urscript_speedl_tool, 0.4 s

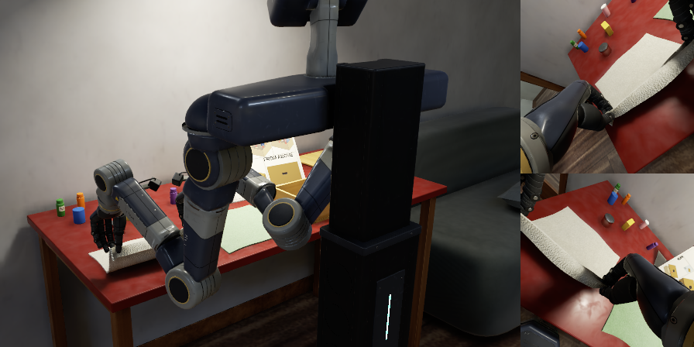R -190 610 1372, 7 99 -7, -70 10 70, 0, tips 16 37 125, 22 52 126, 5 51 125, -12 47 122, -28 49 109. L -359 608 1246, 4 100 -9, 46 -10 -88, 0, tips 15 -39 124, 18 -54 126, 5 -54 125, -12 -48 122, -27 -50 109. Base. Camera 1452, 0 31 95, 100 0 0

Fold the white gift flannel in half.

speedl(in_tool([-0.033, 0.195, 0.013, 0.39, -0.01, 0.00]), a=5) # right
rq_move(255) # right
set_thumb([0.000, 0.000, 0.000]) # right
set_index([0.000, 0.000, 0.000]) # right
set_middle([0.000, 0.000, 0.000]) # right
set_ring([0.000, 0.000, 0.000]) # right
set_little([0.000, 0.000, 0.000]) # right
speedl(in_tool([-0.027, -0.195, 0.014, -0.38, 0.00, 0.00]), a=5) # left
rq_move(254) # left
set_thumb([0.000, 0.000, 0.000]) # left
set_index([0.000, 0.000, 0.000]) # left
set_middle([0.000, 0.000, 0.000]) # left
set_ring([0.000, 0.000, 0.000]) # left
set_little([0.000, 0.000, 0.000]) # left
set_base([0.000, 0.000, 0.000])
